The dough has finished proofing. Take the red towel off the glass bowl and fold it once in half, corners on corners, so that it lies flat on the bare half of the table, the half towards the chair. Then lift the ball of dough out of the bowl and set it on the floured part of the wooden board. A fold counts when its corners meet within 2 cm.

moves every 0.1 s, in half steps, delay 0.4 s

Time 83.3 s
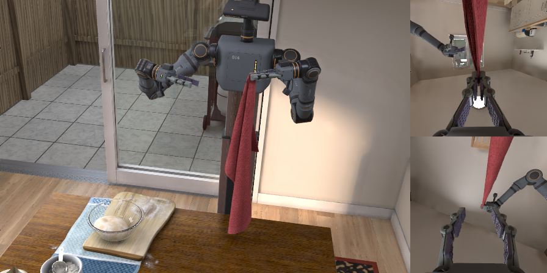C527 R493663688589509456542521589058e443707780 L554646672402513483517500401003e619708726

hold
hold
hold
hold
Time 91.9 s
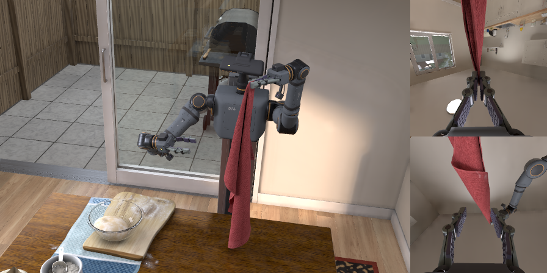C527 R493729676587480456536466587054e456783770 L551648652418510443557498418003e601718716

R514506467529488464500 L494504453497466503500
R516508467531488463500 L496506453497466503500
R518510468531486463500 L493504451497466503500
R520510467531486463500 L494504453497466503500
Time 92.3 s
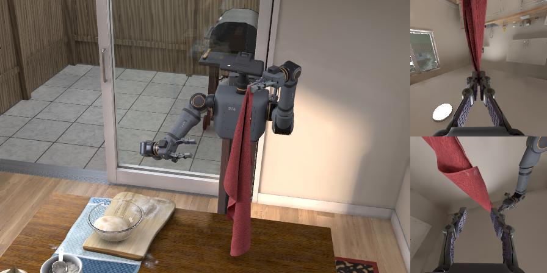C527 R494729670584469455523445580051e462785766 L550648643430508429571498430003e596719717

R523510468529486464500 L494504455497468503500
R524510468529484464500 L494504462497472503500
R527512469530484466500 L497504467499476503500
R527514469530482466500 L497504474499480503500
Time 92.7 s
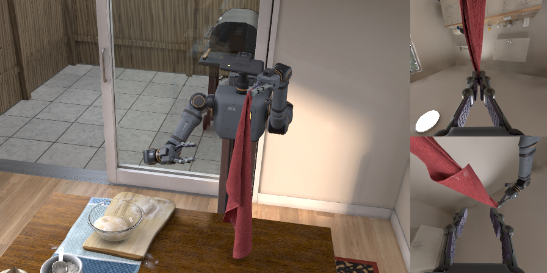C527 R496730664580460455504429570051e468787762 L549649635444506417583498444003e591719718

R530514470530482466500 L499502481499484503500
R532512471530482466497 L500502489498490501500
R535514472530480466500 L501502497498494501500
R537514472530480466500 L503502501
